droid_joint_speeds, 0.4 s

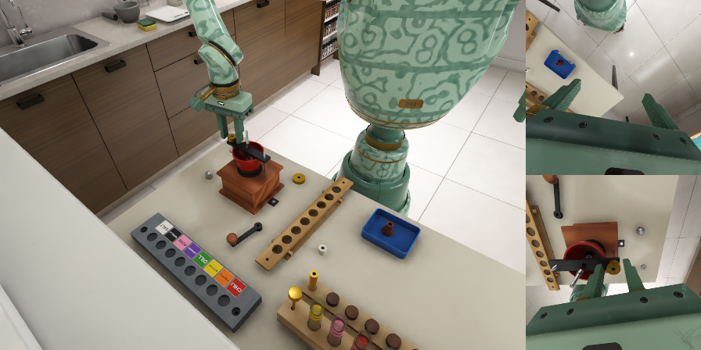R joints 28 101 -51 125 104 -73 -109, 283 -451 166, 1 1 -100, -37 -93 -1, 35. L joints 102 48 -90 126 135 -113 115, 362 181 308, 0 1 -100, 0 100 1, 110. Torso joints 408. Base. Camera 917 -271 654, -71 -12 -70, -13 99 -4

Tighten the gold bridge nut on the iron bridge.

[0.14, -0.02, -0.12, -0.01, 0.02, -0.04, -1.35, 1.00, -0.01, 0.00, 0.00, 0.00, -0.01, 0.00, 0.00, 0.00, 0.003, 0.000, 0.000, 0.000]
